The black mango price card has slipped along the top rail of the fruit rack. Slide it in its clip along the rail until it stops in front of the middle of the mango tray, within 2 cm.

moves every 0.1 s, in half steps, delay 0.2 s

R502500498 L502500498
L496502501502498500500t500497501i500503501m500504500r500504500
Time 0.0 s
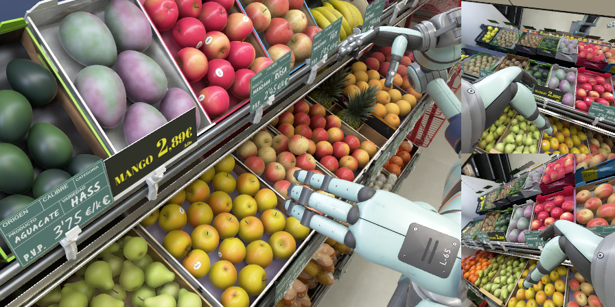C539 R574597444440559446421467552096t515488623i521606624m504606625r487607622e651633508 L533578325480553582591540496096t515512623i521394624m504394625r487393622e557641258

L487508508504494499500t500493501i500507501m500507500r500507500
L473516518508488497500t500490501i500510501m500510500r500510500
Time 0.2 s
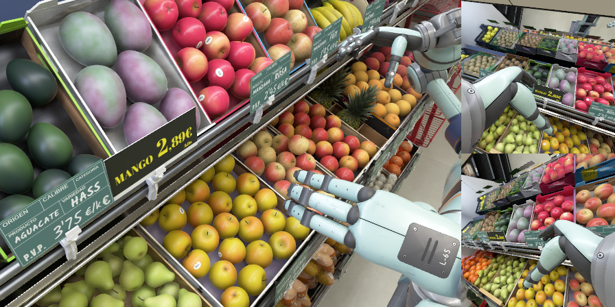C539 R574597444440559446421467552096t515488623i521606624m504606625r487607622e651633508 L533578325480553582591540496096t515512623i521394624m504394625r487393622e557641258

L462522529511484495500t500489500i500510500m500511500r500511500e444518528
L455524534511482495500t500490500i500510500m500511500r500511500e470516514
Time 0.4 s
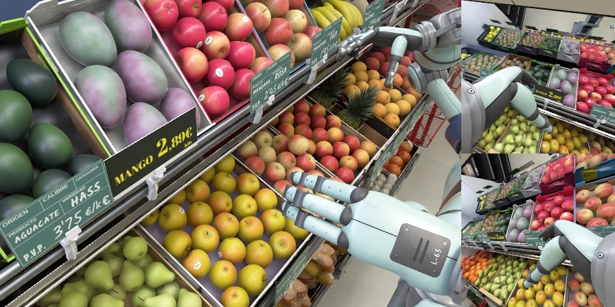C539 R574597444440559446421467552096t515488623i521606624m504606625r487607622e651633508 L531579326478551583592540500093t515507624i521400626m504399625r488398622e555642259

L448530541513480496500t500498500i500501500m500501500r500506500e509514493
L441538548517478496500t500487501i500507501m500504500r500506500
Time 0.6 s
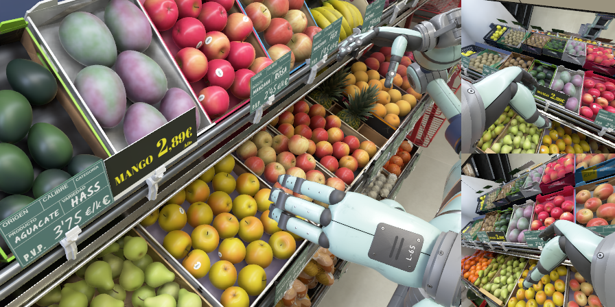C539 R574597444440559446421467552096t515488623i521606624m504606625r487607622e651633508 L526581330474548584592538507079t515500624i521406625m504406625r488406622e550644262

L434546553517476494500t500497500i500501500m500502500r500501500
L433546557517476494500t500496500i500503500m500505500r500503500
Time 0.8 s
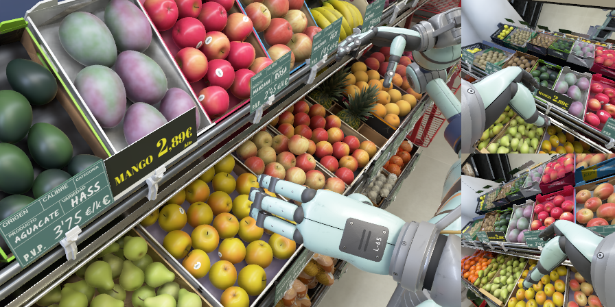C539 R574597445440559446421467552096t515488623i521606624m504606625r487607622e651633508 L519585335468545584592535516075t515498624i521408626m504408625r488410622e552646260

L431550561517476494500i500502499m500504500
L432554565517476494500t500490500i500504500
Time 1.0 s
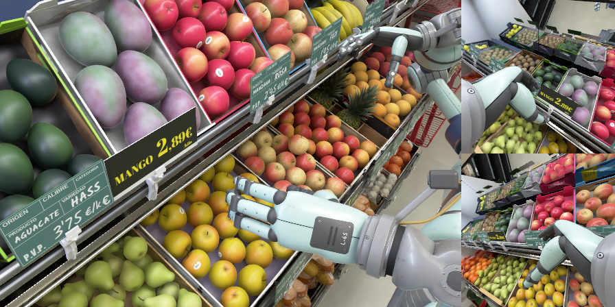C539 R574597444440559446421467552096t515488623i521606624m504606625r487607622e651633508 L513588339463541583591533524066t515491625i521412626m504410625r488412622e555647259

L437556564517476494500t501476497i500512499m500507499
L441558562517476494500t500500499i500501500m500501500
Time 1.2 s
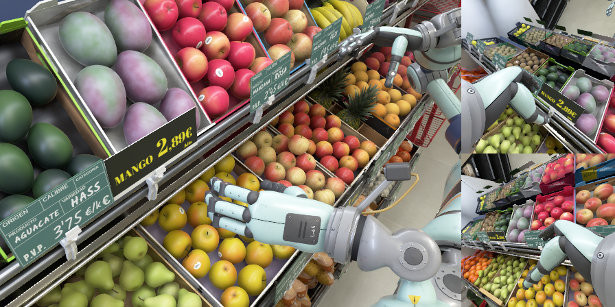C539 R574597444440559446421467552096t515488623i521606624m504606625r487607622e651633508 L503595348455536582589528536064t515492625i521413625m504413625r488413622e555646259

L445560563517476494500t500509500i500497500m500499500
L449560564519474495500
